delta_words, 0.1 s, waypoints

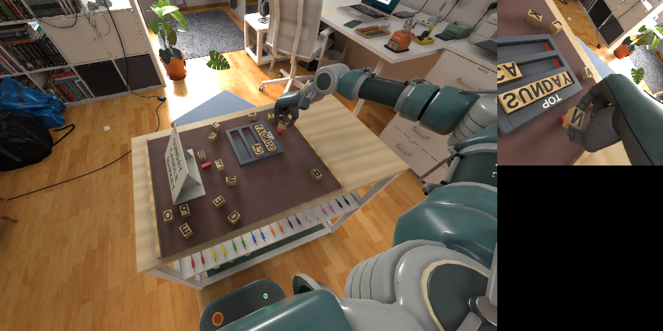R 125 476 534, 0 100 0, -79 0 62, 13, tips 15 27 124, 16 67 125, 6 44 67, -10 40 59, -21 39 54. Base. Camera 550, 0 81 58, 100 0 0

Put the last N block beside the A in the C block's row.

R left 70 near 40 ccw 39 close 13t501513497i502487496m500500497r500501498l500501498 B500500500
